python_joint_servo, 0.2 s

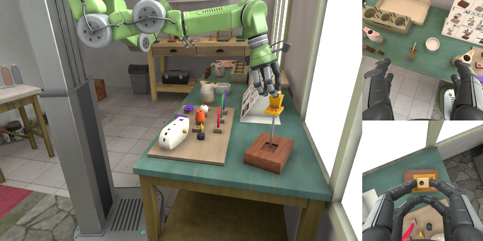R joints 0 12 78 7 16 -96 154, 661 -253 239, 27 -22 -94, -57 -82 3, 21, tips 18 -17 146, 18 20 147, -18 5 141, -18 -5 141. L joints 62 -5 50 83 81 -135 95, 409 551 300, 57 2 -82, 4 -100 0, 126, tips 18 74 147, 18 -74 147, -18 -74 147, -18 74 147. Torso joints 802. Base. Camera 399 -1003 490, -4 91 -41, 100 2 -4
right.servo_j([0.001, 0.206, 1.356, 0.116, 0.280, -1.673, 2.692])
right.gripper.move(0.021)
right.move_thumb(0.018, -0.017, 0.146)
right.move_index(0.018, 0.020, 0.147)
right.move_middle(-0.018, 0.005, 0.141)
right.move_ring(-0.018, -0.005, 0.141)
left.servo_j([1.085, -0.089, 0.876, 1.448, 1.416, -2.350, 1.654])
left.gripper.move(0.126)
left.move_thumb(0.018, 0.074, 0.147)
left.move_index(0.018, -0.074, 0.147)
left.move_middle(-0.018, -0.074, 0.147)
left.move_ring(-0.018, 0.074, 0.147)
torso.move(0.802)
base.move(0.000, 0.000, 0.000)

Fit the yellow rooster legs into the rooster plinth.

right.servo_j([-0.002, 0.197, 1.327, 0.152, 0.275, -1.669, 2.696])
right.gripper.move(0.006)
right.move_thumb(0.018, 0.017, 0.126)
right.move_index(0.018, -0.028, 0.113)
right.move_middle(-0.018, -0.026, 0.119)
right.move_ring(-0.018, 0.026, 0.119)
left.servo_j([1.086, -0.099, 0.894, 1.436, 1.413, -2.345, 1.649])
